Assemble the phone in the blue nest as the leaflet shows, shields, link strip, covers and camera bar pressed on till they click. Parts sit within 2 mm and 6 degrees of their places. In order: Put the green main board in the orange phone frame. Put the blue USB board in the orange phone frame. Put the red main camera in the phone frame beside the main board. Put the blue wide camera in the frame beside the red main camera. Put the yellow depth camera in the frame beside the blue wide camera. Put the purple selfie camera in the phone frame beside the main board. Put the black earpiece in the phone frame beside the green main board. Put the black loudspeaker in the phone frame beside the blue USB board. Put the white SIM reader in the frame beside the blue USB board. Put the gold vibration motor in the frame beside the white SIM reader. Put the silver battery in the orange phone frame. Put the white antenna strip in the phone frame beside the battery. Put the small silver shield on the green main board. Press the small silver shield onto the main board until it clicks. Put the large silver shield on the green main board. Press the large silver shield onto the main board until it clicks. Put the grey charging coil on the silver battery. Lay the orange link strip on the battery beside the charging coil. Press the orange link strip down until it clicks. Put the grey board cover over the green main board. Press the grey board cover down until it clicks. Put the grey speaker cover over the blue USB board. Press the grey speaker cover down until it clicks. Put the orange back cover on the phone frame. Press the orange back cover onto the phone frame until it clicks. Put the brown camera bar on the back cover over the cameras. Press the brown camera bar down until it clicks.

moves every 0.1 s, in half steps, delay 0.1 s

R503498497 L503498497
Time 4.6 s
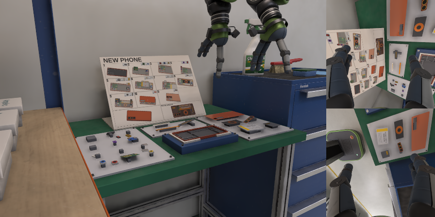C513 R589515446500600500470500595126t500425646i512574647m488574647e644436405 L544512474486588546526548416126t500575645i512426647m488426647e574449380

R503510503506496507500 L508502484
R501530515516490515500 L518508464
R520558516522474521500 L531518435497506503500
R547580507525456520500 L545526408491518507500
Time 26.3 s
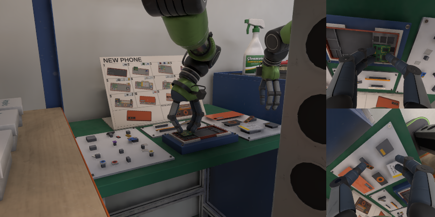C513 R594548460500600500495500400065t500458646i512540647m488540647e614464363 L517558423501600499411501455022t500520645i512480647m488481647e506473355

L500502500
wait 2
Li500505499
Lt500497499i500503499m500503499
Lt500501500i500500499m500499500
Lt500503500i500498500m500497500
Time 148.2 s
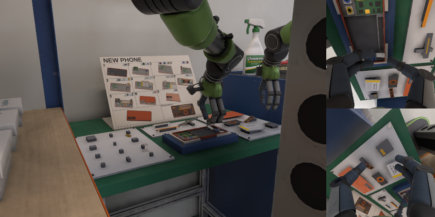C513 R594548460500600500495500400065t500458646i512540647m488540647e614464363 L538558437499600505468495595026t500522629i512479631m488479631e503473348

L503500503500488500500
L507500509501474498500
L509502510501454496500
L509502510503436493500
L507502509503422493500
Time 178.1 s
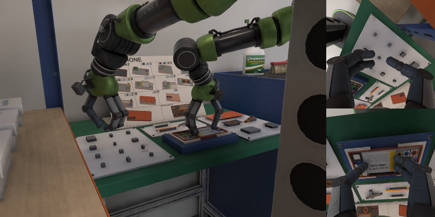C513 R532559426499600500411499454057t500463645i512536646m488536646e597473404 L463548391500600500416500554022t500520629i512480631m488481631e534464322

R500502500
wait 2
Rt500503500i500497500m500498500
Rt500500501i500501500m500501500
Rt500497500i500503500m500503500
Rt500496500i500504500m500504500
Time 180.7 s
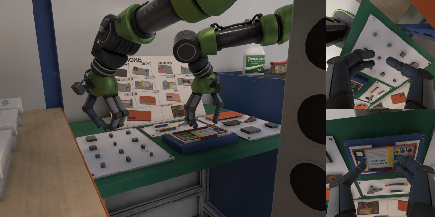C513 R532553426499600500411499454066t500458645i512542647m488541647e599473404 L463548391500600500416500554022t500520629i512480631m488481631e534464322

R541472522502496507500 L515532527t500497499i500502499m500502499
R576468541501482503500 L530544556500504500500t500497500i500504500m500503500
R603472556501464498500 L544544583502508501500t500499499i500501499m500501499
R625482566500440494500 L556534606502518501500t500498499i500502499m500502499
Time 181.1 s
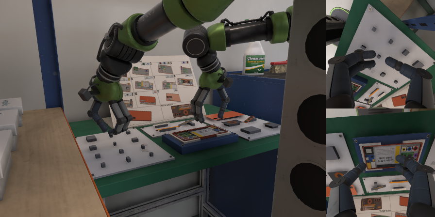C513 R539550430497600500414497449066t500458645i512542647m488541647e606473403 L466553397500600500416500555018t500518629i512483631m488483630e529465322

R633490571501420496500 L565520623504528501500t500499500i500501500m500501500
R635496572503404497500 L571510631506540502500t500498500i500502500m500501500
R632498569503400499500 L572504632506546502500m500501500
R624498563504408500500 L566500621505544504500t500499501m500502501
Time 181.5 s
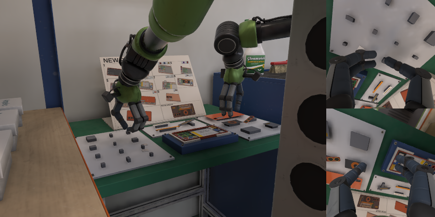C513 R560548441499600498444498417066t500458645i512541647m488541647e625471394 L476557417499600502426498568015t500516629i512484630m488484630e515469326

R615498558504420500500 L558498607505540504500t500499500m500501500
R607498555504434500500 L552498601506536502500t500501501i500499501m500499501
R607498557504452500500 L556498608504532501500t500498499i500502500m500501499
R602498558504468500500 L560498619504530501500t500500501i500501500m500501500
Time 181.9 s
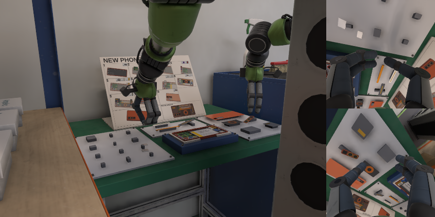C513 R579548451500600498485497401066t500458645i512541647m488541647e631465375 L486557435497600504444495582014t500516629i512485630m488485630e508472336

R588500550 L561498617i500501500
R567500538 L555500604502512501500
R540500524504498500500 L544500583
R522500510 L533500561
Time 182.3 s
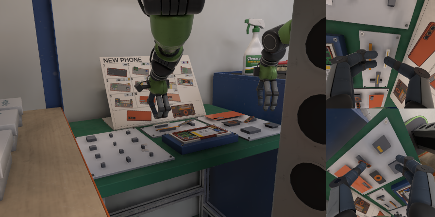C513 R593548459500600499495499400066t500458645i512541647m488541647e617464364 L495557453496600506453493588013t500515630i512486630m488486630e506473352

L519504535t500500499
L509508516
L503510503
hold
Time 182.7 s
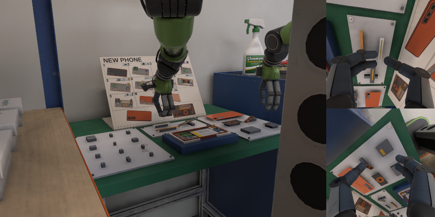C513 R595548460500600500495500400066t500458645i512541647m488541647e614464363 L499558460496600506454493588013t500515629i512486630m488486630e506473360

L499504497
hold
hold
hold
L500516500501502498500
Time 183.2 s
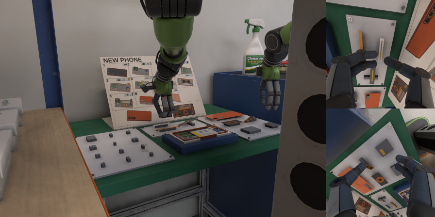C513 R594548460500600500495500400066t500458645i512541647m488541647e614464363 L499559460497600506454493588013t500515629i512486630m488486630e506473360

L500532500
L500540500
L500534500
L500526500
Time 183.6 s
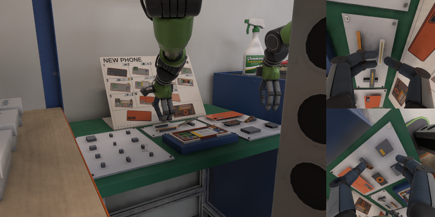C513 R595548459500600500495500400066t500458645i512541647m488541647e614464363 L499562460497600506454494589013t500515629i512486630m488486630e506473362

L500516500
L501510498
hold
L501502498
